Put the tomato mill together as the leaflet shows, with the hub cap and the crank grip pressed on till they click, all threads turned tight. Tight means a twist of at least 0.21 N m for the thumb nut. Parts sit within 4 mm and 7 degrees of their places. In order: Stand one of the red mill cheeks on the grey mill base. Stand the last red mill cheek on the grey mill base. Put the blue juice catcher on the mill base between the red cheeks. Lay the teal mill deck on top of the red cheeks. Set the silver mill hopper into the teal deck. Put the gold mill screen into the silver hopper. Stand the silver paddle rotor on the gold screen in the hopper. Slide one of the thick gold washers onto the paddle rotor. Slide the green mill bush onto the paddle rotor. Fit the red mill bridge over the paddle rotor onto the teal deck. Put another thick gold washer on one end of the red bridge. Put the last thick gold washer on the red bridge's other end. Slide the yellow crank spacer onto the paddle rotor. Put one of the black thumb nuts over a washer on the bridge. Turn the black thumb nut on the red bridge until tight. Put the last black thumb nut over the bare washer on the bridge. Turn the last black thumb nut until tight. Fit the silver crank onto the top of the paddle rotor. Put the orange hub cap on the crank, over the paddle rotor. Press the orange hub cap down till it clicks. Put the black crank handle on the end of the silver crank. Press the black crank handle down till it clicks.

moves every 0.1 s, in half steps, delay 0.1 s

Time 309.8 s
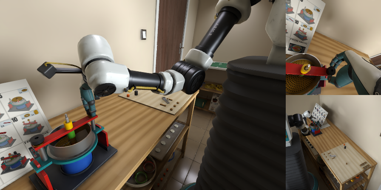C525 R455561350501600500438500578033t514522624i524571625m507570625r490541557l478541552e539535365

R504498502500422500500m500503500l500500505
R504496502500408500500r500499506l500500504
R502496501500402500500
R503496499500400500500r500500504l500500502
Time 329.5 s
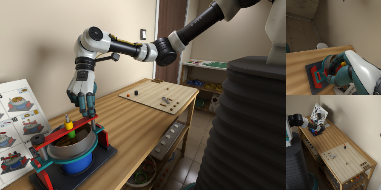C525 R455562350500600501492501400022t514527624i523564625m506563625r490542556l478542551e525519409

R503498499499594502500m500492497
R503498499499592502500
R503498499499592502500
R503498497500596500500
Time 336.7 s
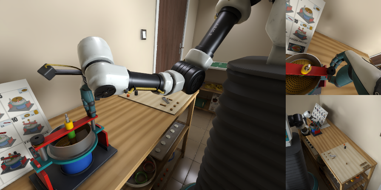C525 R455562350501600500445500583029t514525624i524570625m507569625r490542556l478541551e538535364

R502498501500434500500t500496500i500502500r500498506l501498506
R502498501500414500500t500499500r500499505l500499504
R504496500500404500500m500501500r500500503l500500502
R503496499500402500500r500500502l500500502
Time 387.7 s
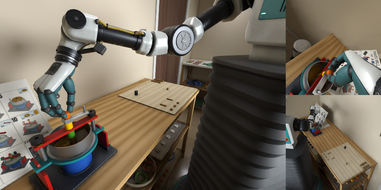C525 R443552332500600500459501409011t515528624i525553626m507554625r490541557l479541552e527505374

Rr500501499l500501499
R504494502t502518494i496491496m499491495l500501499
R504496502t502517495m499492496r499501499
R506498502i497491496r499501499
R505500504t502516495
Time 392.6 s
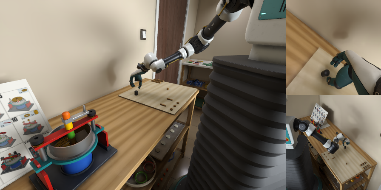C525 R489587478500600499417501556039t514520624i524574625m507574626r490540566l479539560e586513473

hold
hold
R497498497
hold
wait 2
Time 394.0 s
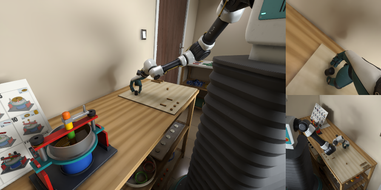C525 R488597478501600501418500557034t515522624i524571625m507571626r490540566l479539560e586524463

Rt500504500i500495500m500494500
Rt500504500i500495500m500494500
R501496498t500504500i500495500m500494500
Rt500505500i500495500m500494500
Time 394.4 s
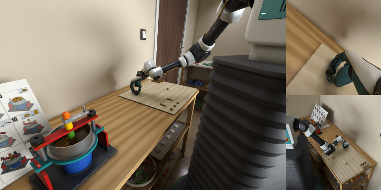C525 R488598478500600501418500557022t515527625i524565625m507563626r490540566l479539560e586524463

Rt499500500i500495500m500499499
Ri500495500
Rt500504499i500499500m500497499
Rt501513497i499497499m499493498r500500499l500501499
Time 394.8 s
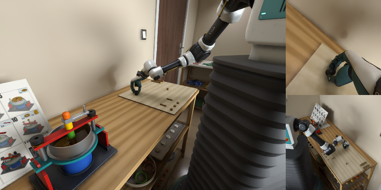C525 R488597478500600501418500557020t514526625i524560626m507562625r490540566l479539560e586524463

Rt502519495i499495498m499491497r500500497l501500497
R501494498i499494497l501500497
R501478498i499493497m500491496r500500497l501500497
R501460498m500490496r500500497l501500497
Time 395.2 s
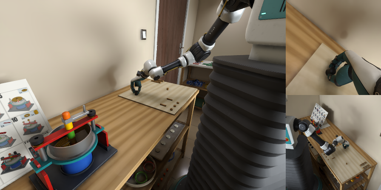C525 R488597478500600501418500557017t515529625i524560625m506561626r490540563l479539557e586523464

R499444497t502517495r500500497
R499442497r500500497l500500498
R499460497t502518495r500501497l500500498
Rl500500498
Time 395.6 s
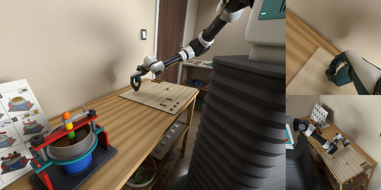C525 R488587478500600501418500557016t515529625i524560625m506561626r490540560l479539554e586514472

R501496498i498492498m499490496r500501498l500501498
Rt501519494m499489495r500501498
R498494495500498500500
R494476478500492500500t501520494i499491497r499501499l500501499
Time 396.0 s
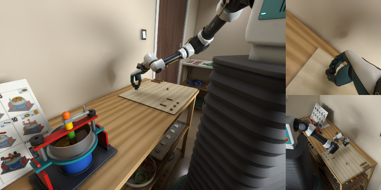C525 R488586478500600501418500557016t515529625i523560625m506561626r490541557l479540552e586513473

R490458458500484500500r499501499
R482452431502474501500l500501499
R478456410502466501500t502521493m500488495r500501499
R474460398501464503500l500501500
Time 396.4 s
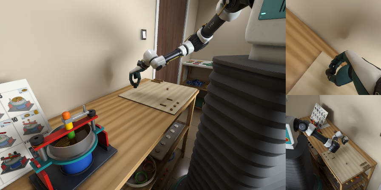C525 R486579468500600501411499545016t515530625i524560625m506561626r490542556l478541551e585512473

R473462397501462503500
R473464397499462502500
R472464399500462500500
R473464397502462501500
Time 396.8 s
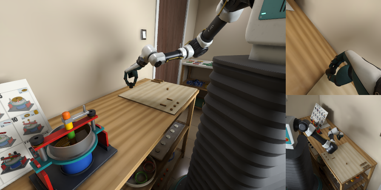C525 R480572447498600501402498519016t515530625i524560625m506561626r490543556l478542551e582523464

R473464397501460503500
R474466398499460502500
R474464398499462502500
R474464399499462502500
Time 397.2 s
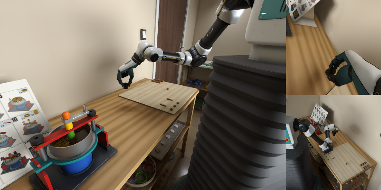C525 R474565426496600501400497491016t515530625i524560625m506561626r490543556l478542551e575534448

R474464399499462502500
R476466400499462502500
R474466398499462502500
R476464400501462503500
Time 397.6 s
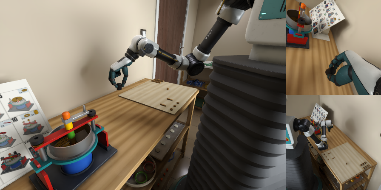C525 R468558405495600500407495464016t515530625i524560625m506561626r490543556l478542551e564539428

R474462399499462502500
R476464400499462502500
R474464398499460502500
R476464398499462502500
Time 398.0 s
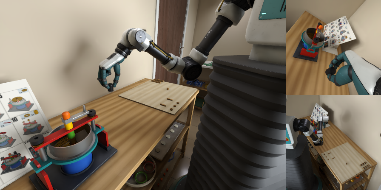C525 R462550381494600498422494437016t515530625i524560625m506561626r490543556l478542551e553537409

R476462400499462502500
R476464400499462502500
R476464400497462503500
R477468403497464503500
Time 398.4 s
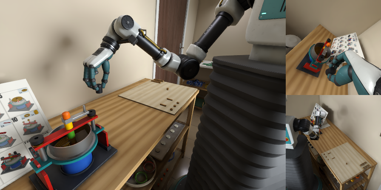C525 R457544363494600496440493420016t515530625i524560625m506561626r490543556l478542551e542529392

R480474411499466502500
R486496435499476502500
R493516460497484501500
R498518484
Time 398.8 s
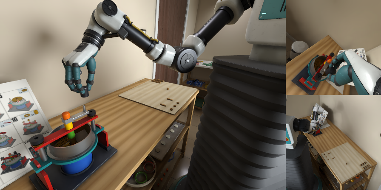C525 R452542347494600493458492410016t515530625i524560625m506561626r490543556l478542551e536522384

hold
R503496499
hold
hold
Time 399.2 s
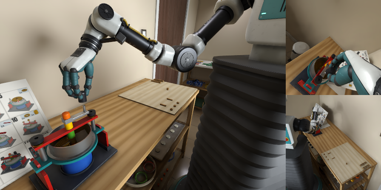C525 R452543346494600492460491409016t515530625i524560625m506561626r490543556l478542551e536522384

R503498497502500501500m499487494
R503500499
R500504500502500496500
R500510500
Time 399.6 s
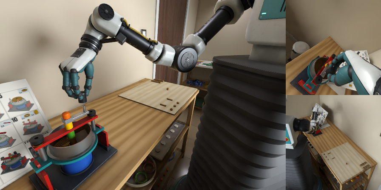C525 R452544346495600493460492409016t515530625i524560625m506561626r490543556l478542551e536521384

R501512498
R503516497
R503514497
R503514497
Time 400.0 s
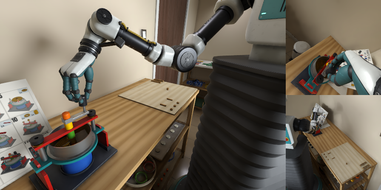C525 R452548345496600493460492409016t515530625i524560625m506561626r490543556l478542551e536522384

R503514497
R503516497
R503516499
R503510499
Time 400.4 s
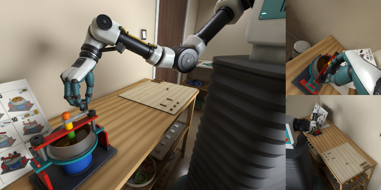C525 R452552345496600493459492409016t515530625i524560625m506561626r490543556l478542551e537523384

Rt501520494i498490497
R503498499
hold
hold
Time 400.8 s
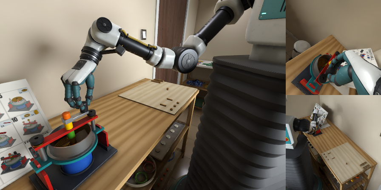C525 R452553345496600493459492409016t515529625i524560626m506560625r490543556l478542551e537523384

hold
hold
R504496500
hold
hold
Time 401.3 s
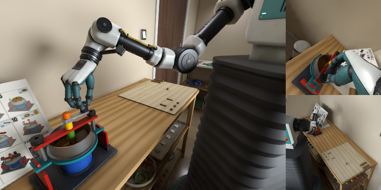C525 R452553345496600493459492409016t515529625i524560626m506560625r490543556l478542551e537523384

hold
Rt500511497i499496498m500494497
Rt501500500i500499500m500499500
Rt500498500i500502500m500502500
Rt500496500i500504500m500504500
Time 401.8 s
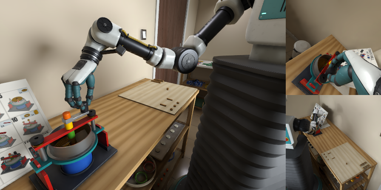C525 R452553345496600493459492409018t515527625i524560626m506561626r490543556l478542551e538523384

Rt500496500i500508500m500507500r500499502l500499501
Rt500498500m500506500r500497503l501498505
Rt500501500i500503500m500503500r500498506l500499503
Rr500499504l501499505
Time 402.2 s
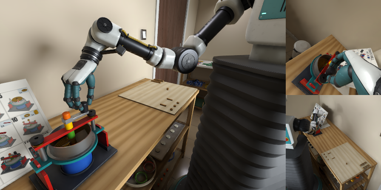C525 R452553345496600493459492409029t515524625i524568626m506568626r490541558l478540554e538523384

R503490499503500499500l501499504
R504478500506500496500m501499500r500500502
R503470499509500495500r500500502l500499502
R503468499511500496500r500500502
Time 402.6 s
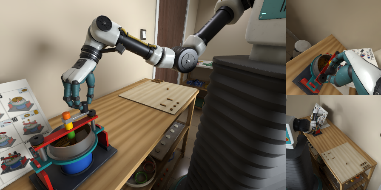C525 R452550346497600496459495409027t515526625i524568626m506568626r490540563l479539558e536521383

R503476499509500495500r500500502l500500501
R503486499r500500502
Rr500500502
hold
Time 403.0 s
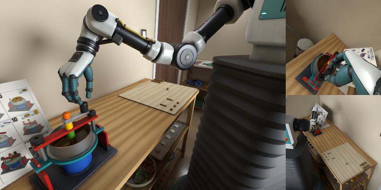C525 R452547346500600501459501409027t515526625i524568626m507567626r490540565l478539559e534519381

Rt500507500i500494500m500494500
R503496499
Rt500507500i500494500m500494500
Rt500506500i500494500m500494500
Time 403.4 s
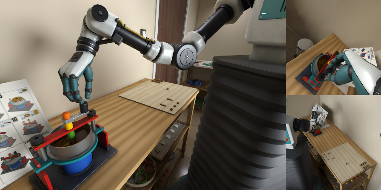C525 R452547346500600501459501409014t515532625i524562626m507561626r490540566l478539559e534519382

Rt500506500i500494500m500494500
Rt500506499i500494499m500494499
Rt500507499i499494499m500494499
Ri499495500m500495500
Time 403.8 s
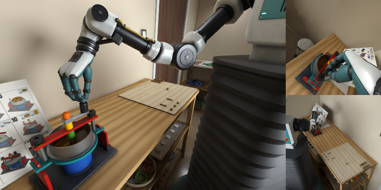C525 R452547346500600501459501409000t515540624i524554625m507554625r490540566l478539559e534519382

R503502499t500502500i500498500m499500500
R503512499t500506498i499497499m499497499r500500499
R503520499t501515494i498493497m499492496r500500497l501500498
R503524499t502522491i498490496m499489495
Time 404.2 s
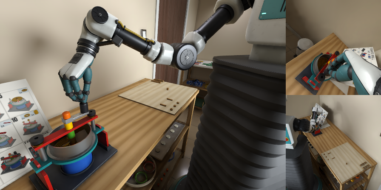C525 R452548346500600500459500409000t515543624i523551625m506550624r490540565l479539559e535519382

R504532500t502514495i499495498m500494497r500500497l501501497
R504540502t501508497i499498499m500498499r500500497
R504546502t500506498m501499500r500500497l500500498
Rr500501498l500500498
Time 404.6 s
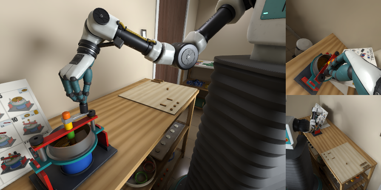C525 R452548345498600499459498409000t515543624i523551624m506549624r490540561l479540556e535519382

Rr500501500l500500499
hold
hold
hold
R503548503
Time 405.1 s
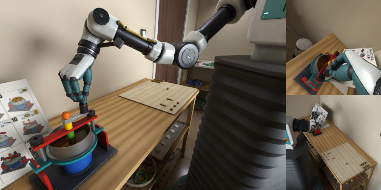C525 R452548345498600499459498409000t515543624i523551624m506549624r490541561l479540555e534519382

R503550503
R505552504r500500501l500500501
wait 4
R503536503
R503518503
R503502503
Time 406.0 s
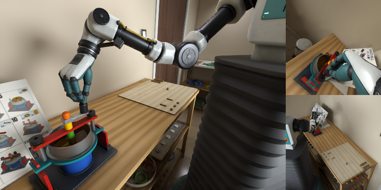C525 R452548346499600500459500409000t515542624i523550624m506549624r490541562l478540556e534519382

R504488502t501506498i500499500m500499500
R504486500t500500499i500504501m500505500r500500501l501500501
R505486498t500488501i502513501m501515501r500500502l501499502
Rt499480501i501520501m501519501r500499503l501499503
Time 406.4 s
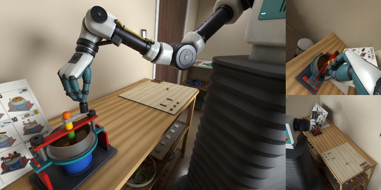C525 R452547346500600501459501409000t516542624i523554625m506552624r490541562l479540556e534519382

Rt500481501i500516500m500517501r500499503
Rl500500502
hold
Ri500501500
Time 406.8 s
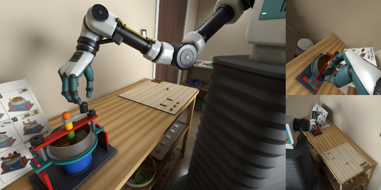C525 R452547346500600501459501409034t515522625i524571625m507572626r490540566l479539559e534519381

hold
hold
R503500499
R503510499
R501522498
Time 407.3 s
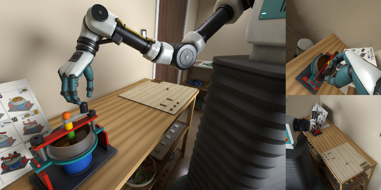C525 R452547346500600501459501409036t515521625i524572625m507572626r490540566l479539560e535519382

R502528496
R502526496
R502516496
hold
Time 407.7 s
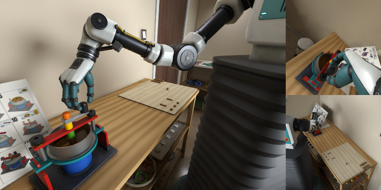C525 R452553346500600501459501409036t515521625i524572625m507572626r490540566l479539560e535520382

R503496499
Rt500507500i500495500m500494500
hold
Rt500507500i500494500m500494500
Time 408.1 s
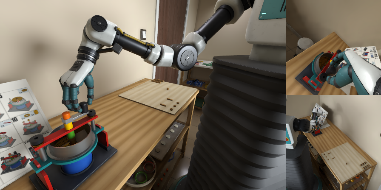C525 R452553346500600500459501409030t515525625i524569626m507569626r490540566l479539560e535520382

Rt500506500i500494500m500494500
Rt500505500i500494500m500494500
Rt500501500i500494500m500499500
Rm500500499
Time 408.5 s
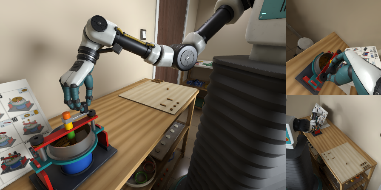C525 R452553346500600501459501409019t515529625i524562626m507564626r490540566l479539560e535520382

Rt500511497i499497499m499494498l500500499
Rt501518495i499495498m499491497r500500497l500500497
Rt501516495l501500497
Rt502517495i499493498r500500497
